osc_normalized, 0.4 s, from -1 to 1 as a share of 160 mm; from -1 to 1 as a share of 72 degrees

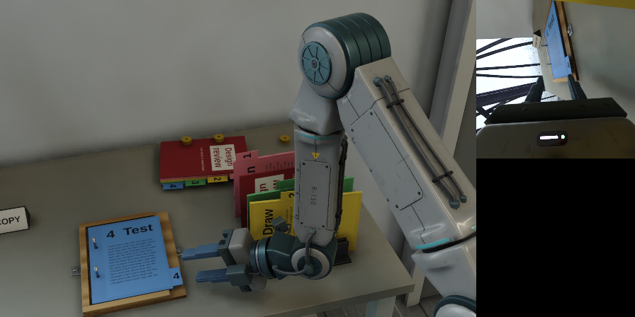R 468 -269 70, 92 -16 -36, -36 1 -93, 48. Base. Camera 319 469 848, 7 -81 -59, -100 -8 -2

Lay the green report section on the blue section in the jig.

[0.050, -0.125, 0.266, 0.263, 0.194, -0.082, 0.75, 0.000, 0.000, 0.000]
